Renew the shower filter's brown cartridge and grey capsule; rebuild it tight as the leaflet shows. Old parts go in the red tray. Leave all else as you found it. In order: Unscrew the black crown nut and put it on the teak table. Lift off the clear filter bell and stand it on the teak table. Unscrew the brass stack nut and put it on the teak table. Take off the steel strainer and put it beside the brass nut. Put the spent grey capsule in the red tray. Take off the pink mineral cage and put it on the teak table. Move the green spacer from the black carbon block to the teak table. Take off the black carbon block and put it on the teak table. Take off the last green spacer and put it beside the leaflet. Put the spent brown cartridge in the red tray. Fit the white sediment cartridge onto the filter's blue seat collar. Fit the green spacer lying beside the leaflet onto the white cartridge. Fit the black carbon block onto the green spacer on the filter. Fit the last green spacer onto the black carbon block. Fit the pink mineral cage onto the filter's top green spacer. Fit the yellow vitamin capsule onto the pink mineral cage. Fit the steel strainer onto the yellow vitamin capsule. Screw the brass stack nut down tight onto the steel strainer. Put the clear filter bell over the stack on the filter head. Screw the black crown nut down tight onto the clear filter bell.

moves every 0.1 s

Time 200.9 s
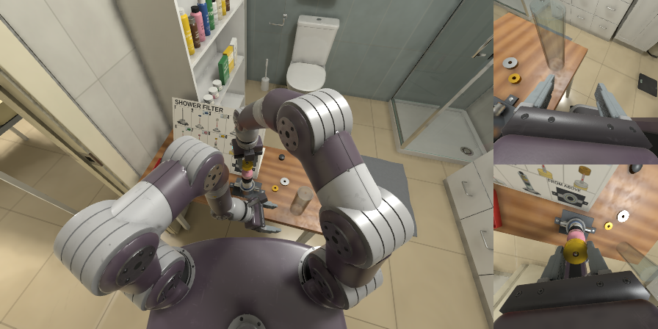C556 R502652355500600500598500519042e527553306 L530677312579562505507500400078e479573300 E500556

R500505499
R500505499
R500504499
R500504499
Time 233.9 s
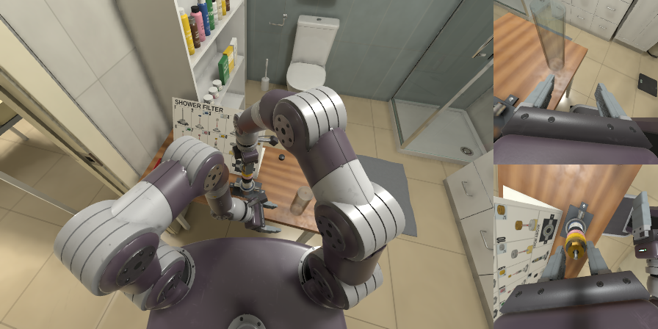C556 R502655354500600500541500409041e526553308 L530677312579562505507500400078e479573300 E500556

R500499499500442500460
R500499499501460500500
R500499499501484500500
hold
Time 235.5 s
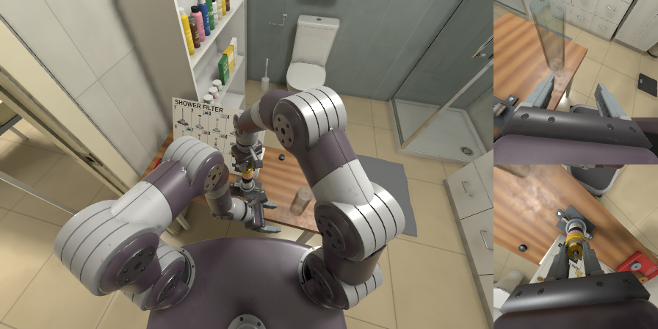C556 R502655354500600500410500456028e526553308 L530677311579562505507500400078e479573300 E500556

R500499499500560501500
R500499499500560500500
R500499499500560500500
R500499499500560501500
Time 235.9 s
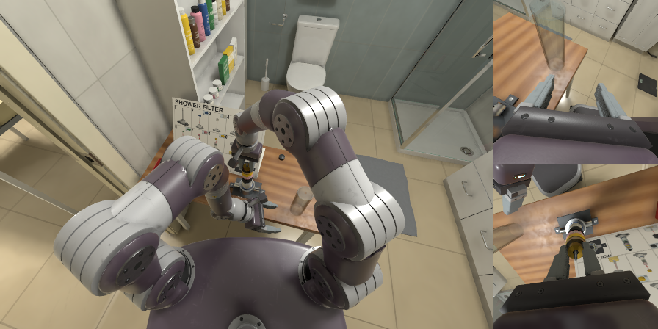C556 R502655354500600500405500532028e526553308 L530677311579562505507500400078e479573300 E500556

R500499499501560501500
R500499499501560500500
R500499499501560501500
R500499499501560501500
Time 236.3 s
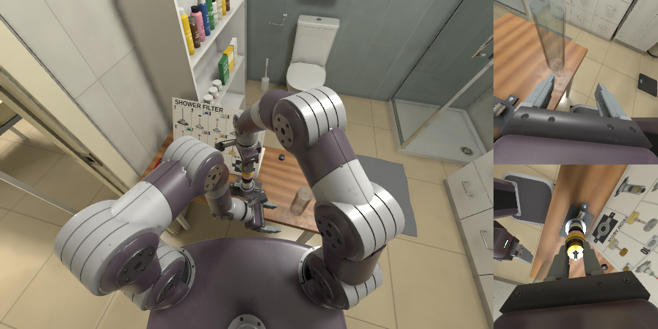C556 R502655354500600500476500597028e526553308 L530677311579562505507500400078e479573300 E500556

R500499499501560501500
R500499499501560500500
R500499499500559500500
R500499499500540500500
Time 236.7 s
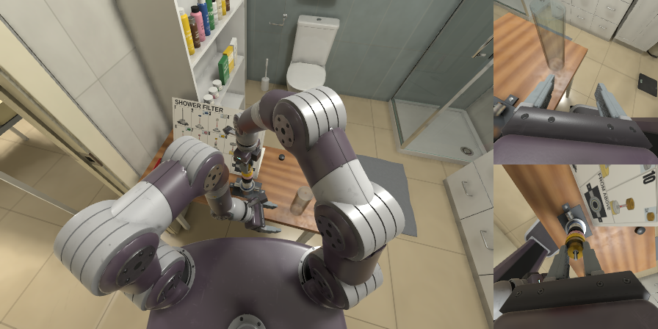C556 R502655354500600500560500580028e526553308 L530677311579562505507500400078e479573300 E500556

R500499499501516500500
hold
R500499499500500500500
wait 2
R500499499500500500513
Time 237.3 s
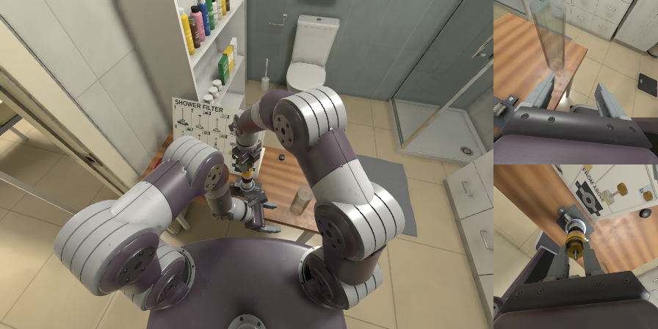C556 R502655354500600500571500570028e526553308 L530677311579562505507500400078e479573300 E500556

hold
hold
hold
R500499499500498500500
R500499499500480500500
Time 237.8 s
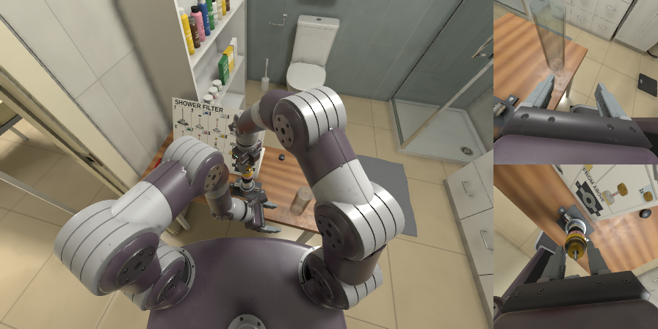C556 R502655354500600500570500571041e526553308 L530677312579562505507500400078e479573300 E500556

R500499499500457500500
R500499499500444500500
R500499499500440500500
R500499499500439500500
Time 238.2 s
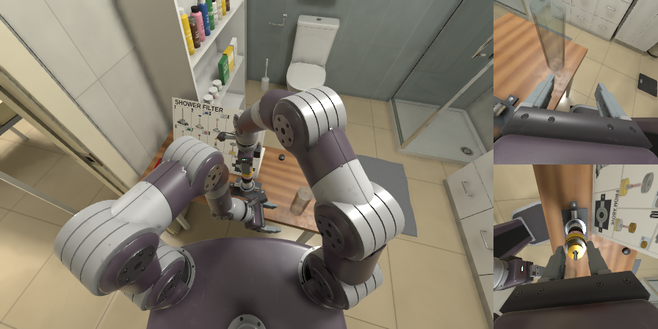C556 R502655354500600500503500600041e526553308 L530677312579562505507500400078e479573300 E500556

R500499499500440500500
R500499499500440500500
R500499498500440500500
R500499498500440499500
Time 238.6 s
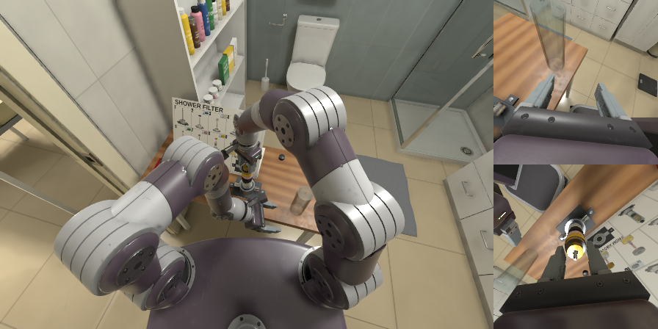C556 R502655354499600500424500565041e526553308 L530677312579562505507500400078e479573300 E500556

R500499499500440499500
R500500500500440500500
R501500499500440500500
R501499498500440500500
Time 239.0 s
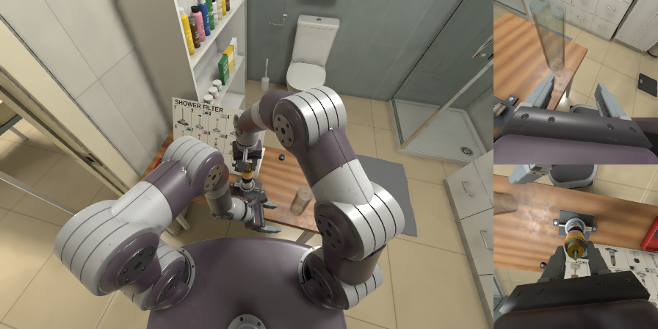C556 R502655354500600500402500481041e526553308 L530677312579562505507500400078e479573300 E500556

R500499499500440499500
R500499499500440499500
R500499499500440500500
R500499499500440500500
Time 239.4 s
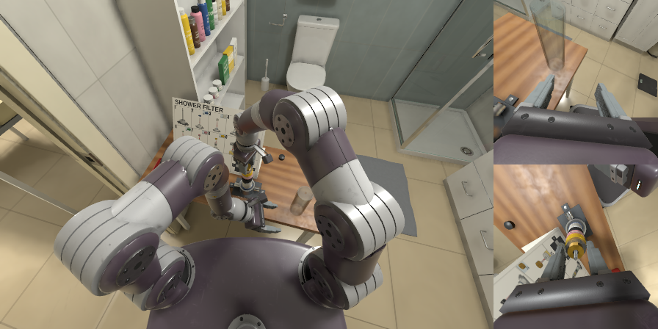C556 R502655354499600500454500411041e526553308 L530677312579562505507500400078e479573300 E500556

R500499499500441499500
R500499499500440499500
R500499499500440500500
R500499499500440500500
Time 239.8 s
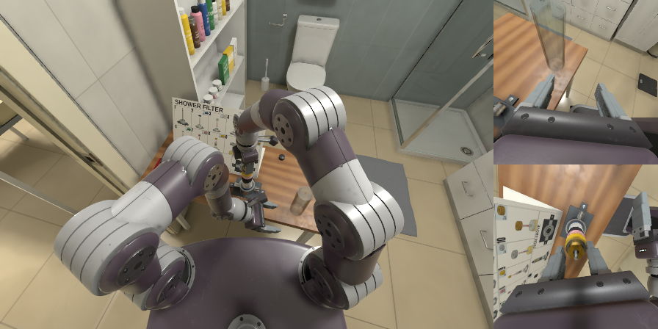C556 R502655354500600500540500408041e526553309 L530677312579562505507500400078e479573300 E500556

R500499499500442500460
R500499499500460500500
R500500499501484500500
hold
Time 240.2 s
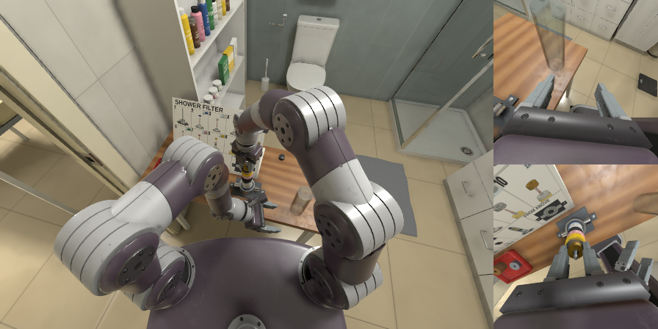C556 R502655354500600500584500446029e526553309 L530677312579562505507500400078e479573300 E500556

R500500499500502500500
R500500499500520500500
R500500499500544501500
R500500499500557501500
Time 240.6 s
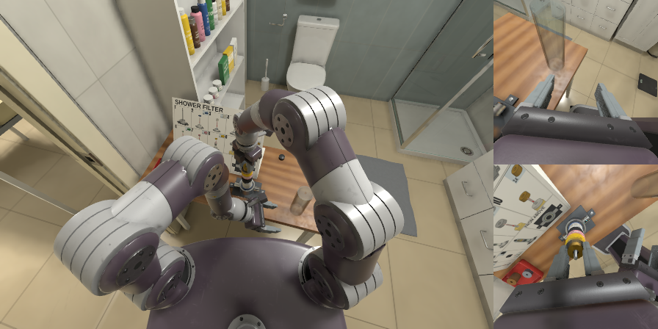C556 R502655354500600500563500422029e526553309 L530677312579562505507500400078e479573300 E500556

R500500499500560500500
R500500499501560500500
R500500499501560500500
R500500499500560501500
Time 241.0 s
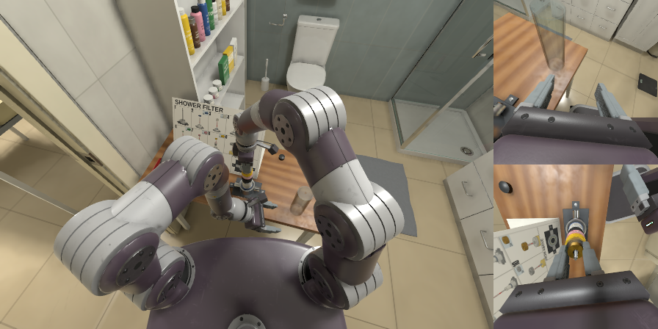C556 R502655354500600500479500402028e526553308 L530677312579562505507500400078e479573300 E500556

R500500499500560501500
R500500499500560500500
R500500499500560500500
R500500499500560501500
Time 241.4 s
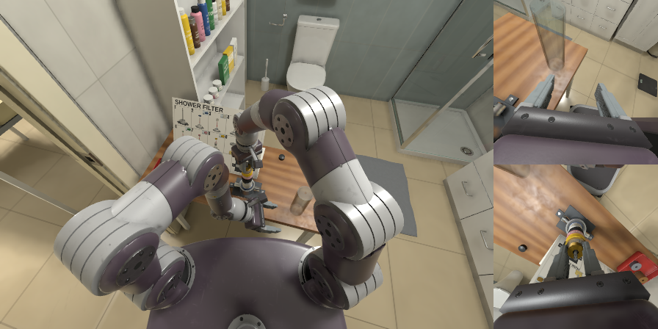C556 R502655354500600500411500455028e526553309 L530677312579562505507500400078e479573300 E500556

R500500499501560501500
R500500499500560500500
R500500499500560500500
R500499499500560501500
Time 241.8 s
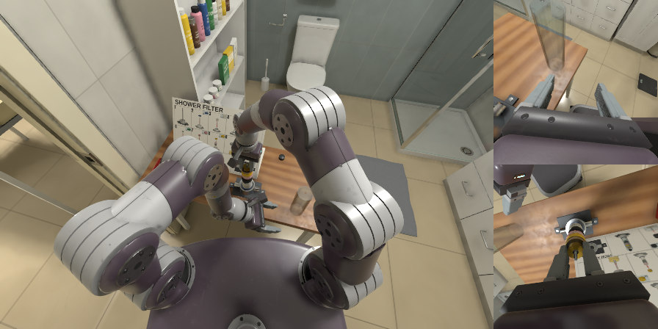C556 R502655354500600500409500542028e526553309 L530677312579562505507500400078e479573300 E500556

R500499499501560501500
R500499499501560500500
R500499499501560500500
R500499499501560501500
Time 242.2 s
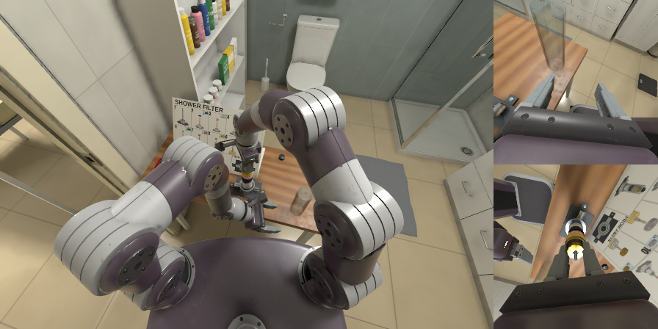C556 R502655354500600500466500594028e526553309 L530677312579562505507500400078e479573300 E500556

R500499499501559501500
R500499499501560500500
R500499499501559500500
R500499499501540500500
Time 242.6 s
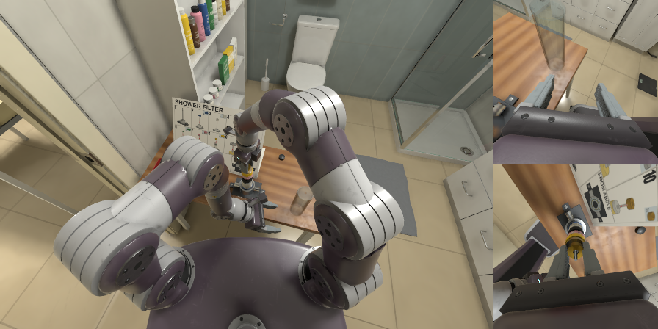C556 R502655354500600500561500580028e526553308 L530677311579562505507500400078e479573300 E500556

R500499499501516500500
hold
hold
R500499499500500500513
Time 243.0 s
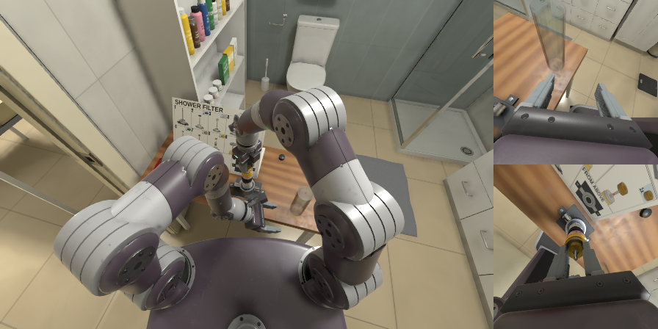C556 R502655354500600500571500570028e526553308 L530677311579562505507500400078e479573300 E500556

hold
hold
hold
R500500499501498500500
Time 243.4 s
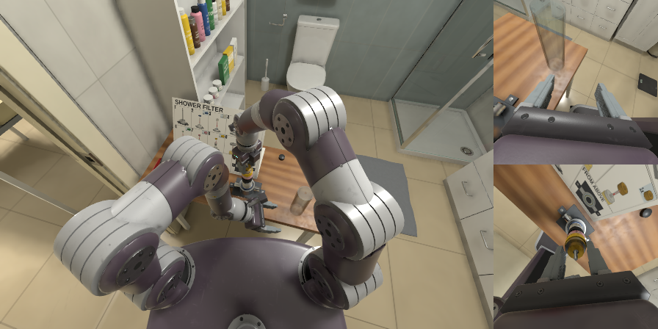C556 R502655354500600500571500570041e526553309 L530677311579562505507500400078e479573300 E500556

R500500499500480500500
R500499499500456500500
R500499499500443500500
R500499499500440500500
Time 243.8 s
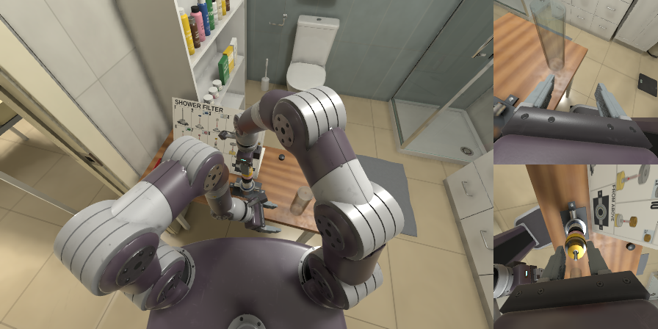C556 R502656354500600500514500599041e526553308 L530677312579562505507500400078e479573300 E500556

R500499499500440500500
R500499499500440500500
R500499499500440499500
R500499499500440499500
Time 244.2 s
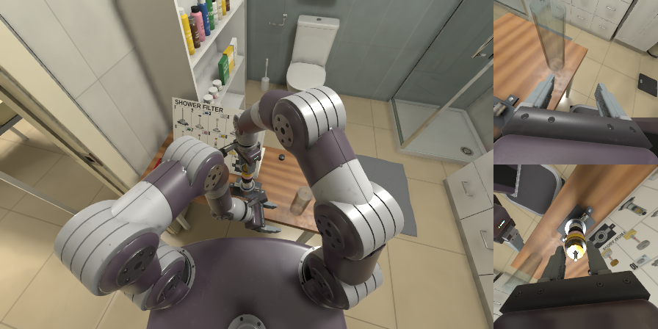C556 R502655354500600500431500573041e526553308 L530677312579562505507500400078e479573300 E500556

R500499499500440500500
R500499499500441500500
R501499499500441500500
R500499499500440500500
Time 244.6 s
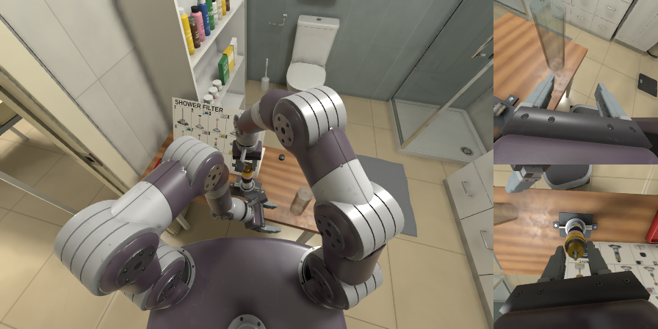C556 R502655354499600500400499492041e526553308 L530677312579562505507500400078e479573300 E500556

R500499499500440499500
R500499499500440499500
R500500499500440500500
R500500499500440500500
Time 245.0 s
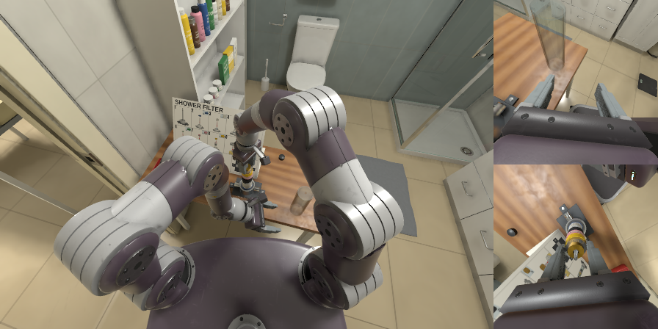C556 R502656354499600500444500417041e526553309 L530677312579562505507500400078e479573300 E500556

R500499498500440499500
R500499498500440499500
R500499499500440500500
R500499499500440500500
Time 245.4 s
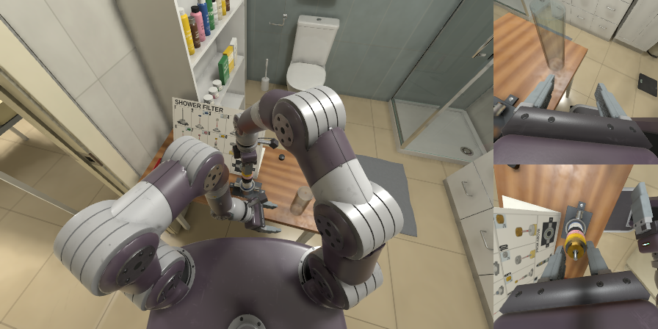C556 R502656354500600500530500405041e526553309 L530677311579562505507500400078e479573300 E500556

R500499499500441500500
R500499499500442500460
R500499499501460500500
R500499499501484500500
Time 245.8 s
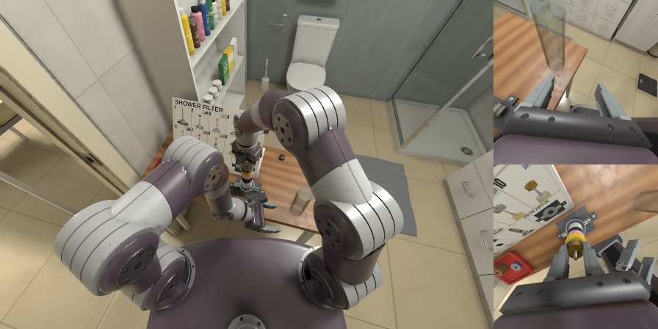C556 R502656354500600500583500444029e526553309 L530677312579562505507500400078e479573300 E500556

hold
R500499499500502500500
R500499499500521500500
R500499499500544500500
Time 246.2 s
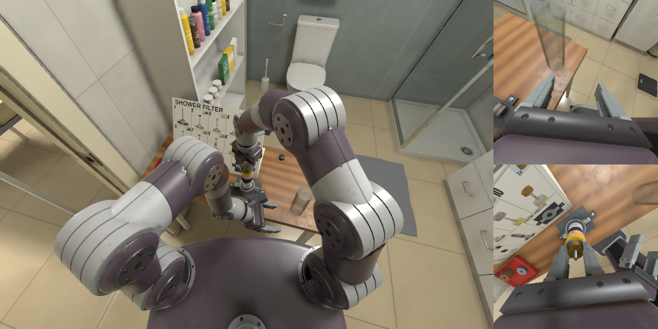C556 R502656354500600500571500429029e526553309 L530677312579562505507500400078e479573300 E500556

R500499499500557500500
R500499499501559500500
R500499499501560500500
R500499499501560501500
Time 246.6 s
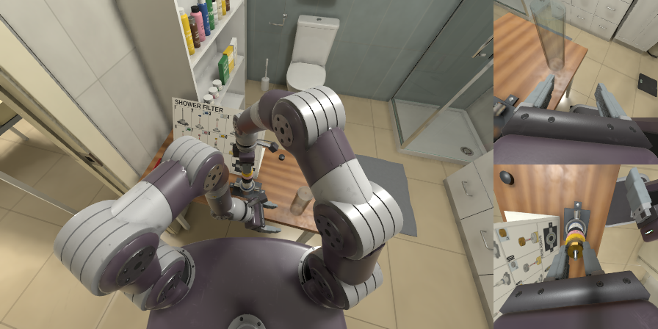C556 R502656354500600500490500401029e526553308 L530677311579562505507500400078e479573300 E500556

R500499499501560501500
R500499499500560501500
R500499499500560500500
R500499499500560500500
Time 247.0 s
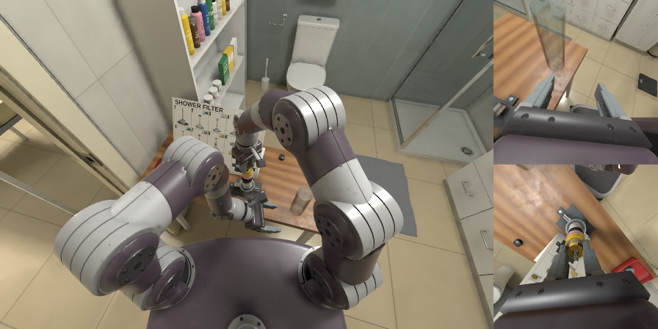C556 R502656354500600500416500446029e526553309 L530677311579562505507500400078e479573300 E500556

R500499499501560500500
R500499499501560500500
R500499499500560500500
R500499499500560501500
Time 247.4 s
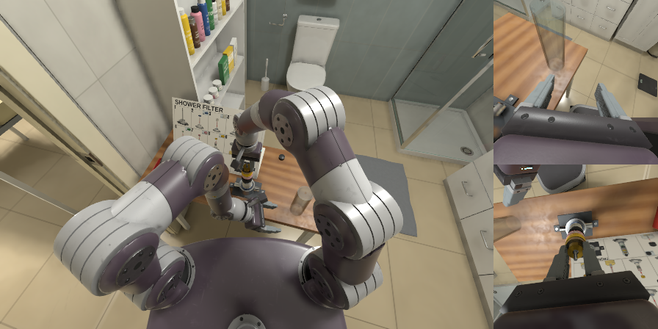C556 R502656354500600500402500521029e526553309 L529677311579562505507500400078e479573300 E500556

R500499499501560501500
R500499499501560501500
R500499499501560501500
R500499499501560501500
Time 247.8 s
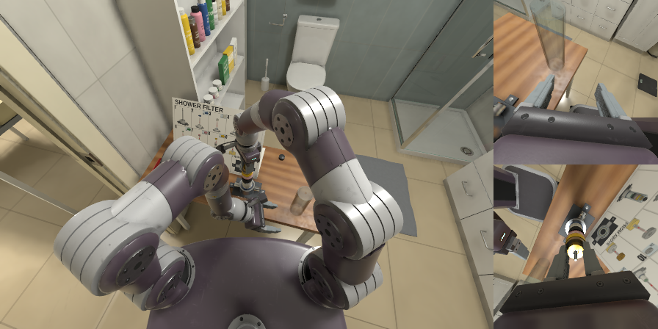C556 R502656354500600500455500589029e526553309 L530677311579562505507500400078e479573300 E500556

R499499499501560501500
R499499499501560501500
R499499499501560501500
R499499499501559500500
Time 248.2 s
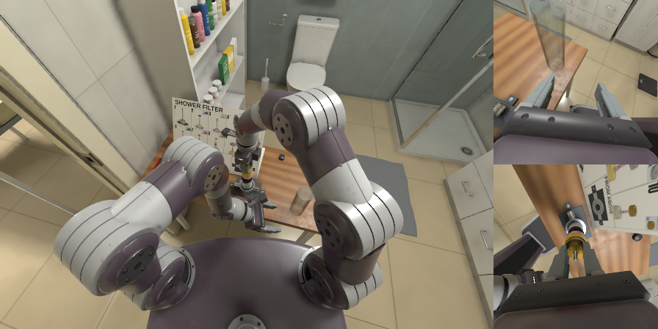C556 R502656354500600500552500586029e526553309 L529677311579562505507500400078e479573300 E500556

R500499499501540500500
R500499499501516500500
hold
hold
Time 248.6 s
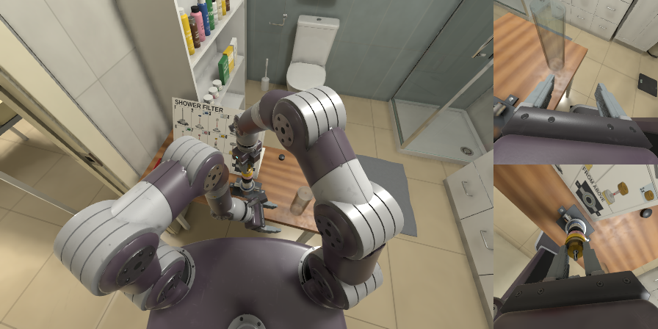C556 R502656354500600500571500570029e526553309 L530677311579562505507500400078e479573300 E500556

R500499499500500500512
hold
hold
hold
R500499499501498500500
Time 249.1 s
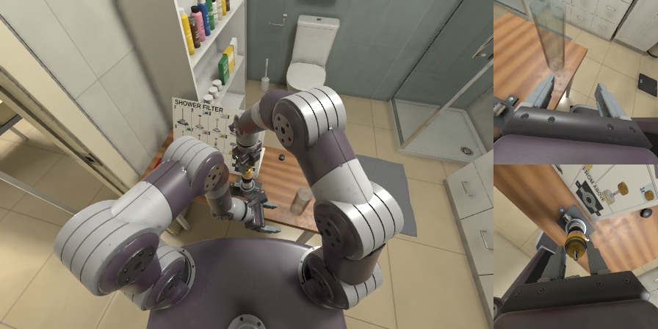C556 R502656354499600500571500570041e526553309 L530677311579562505507500400078e479573300 E500556

R500499499500480500500
R500499499500457499500
R500500500500444499500
R500500499500441500500
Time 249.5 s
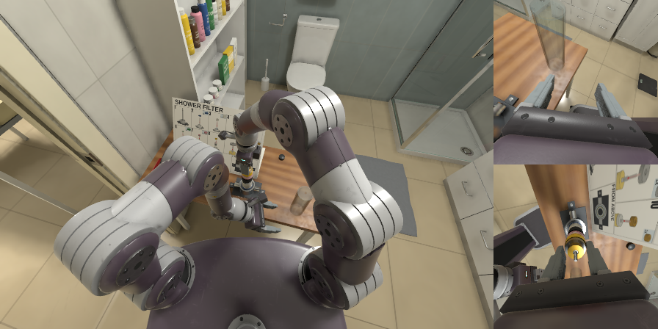C556 R502656354500600500515500599041e526553309 L530677312579562505507500400078e479573300 E500556

R500499499500441500500
R500499499500441500500
R500499499500441500500
R500499499500440500500
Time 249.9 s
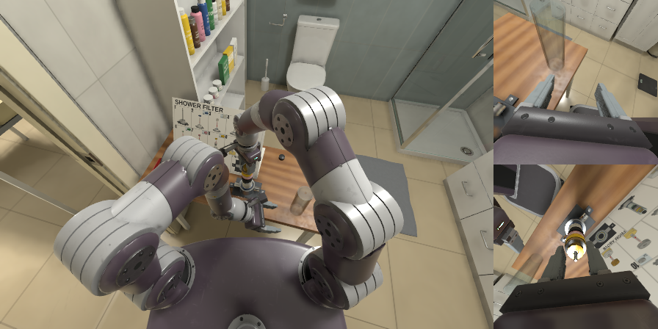C556 R502656354500600500433499574041e526553309 L530677311579562505507500400078e479573300 E500556

R500499499500441500500
R500499499500441499500
R500499499500441499500
R500499499500441500500
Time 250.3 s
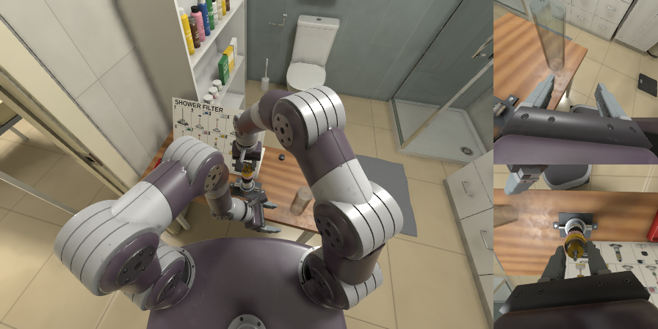C556 R502656354500600500400500495041e526553309 L530677312579562505507500400078e479573300 E500556

R500499499500441500500
R500499499500442499460
R500499498500460499500
R500499498500484500500
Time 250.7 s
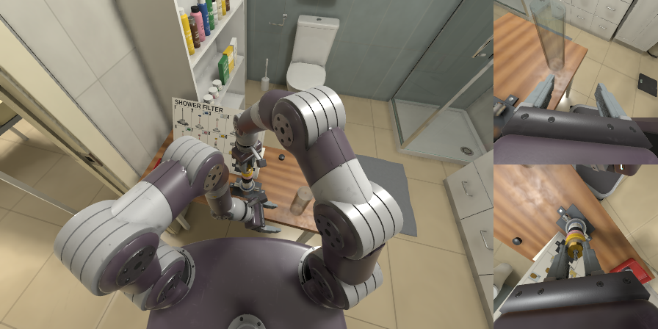C556 R502656354500600500424500435028e526553309 L529677312579562505507500400078e479573300 E500556

hold
hold
hold
R500499499500520500500
R500499499500539500500
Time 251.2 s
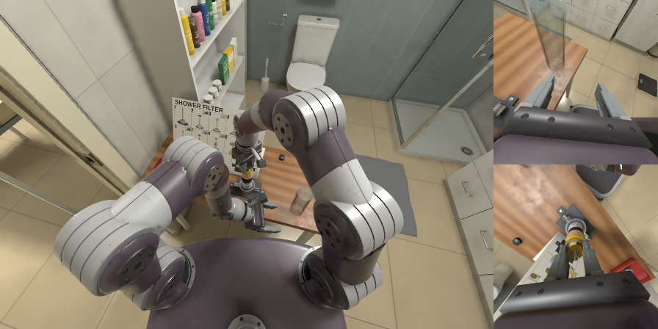C556 R502656354500600500424500435028e526553308 L530677311579562505507500400078e479573300 E500556

R500499498500546500500
R500499498500546500500
R500499498500546500500
R500499498500546501500
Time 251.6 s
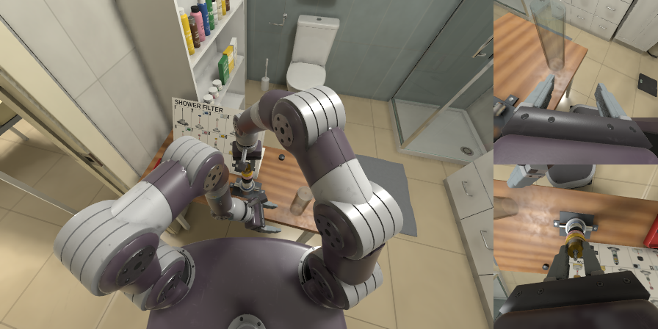C556 R502656354500600500400500506028e526553308 L529677311579562505507500400078e479573300 E500556

R500499498500546501500
R500499498500546501500
R500499498500546501500
R499499498500546501500
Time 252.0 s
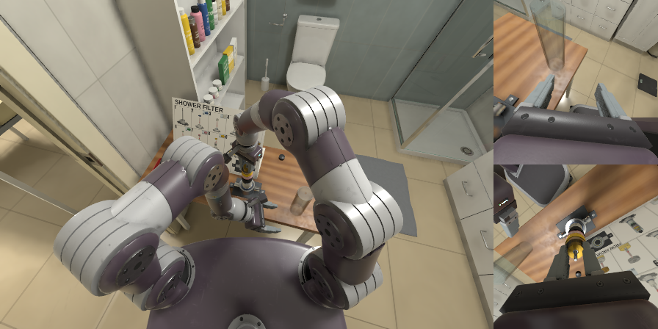C556 R502656354500600500426500568028e526553308 L530677311579562505507500400078e479573300 E500556

R499499499501546501500
R499499499501546501500
R499499499501547501500
R500499499500488500500
